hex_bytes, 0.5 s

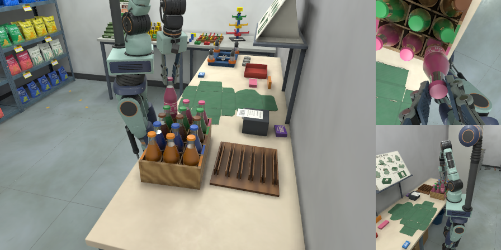R -72 377 982, -10 98 19, -90 0 -44, 26. Base. Camera 655, 0 52 86, 100 0 0

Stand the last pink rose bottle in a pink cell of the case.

8CC7F6B75800800800E6F800800800
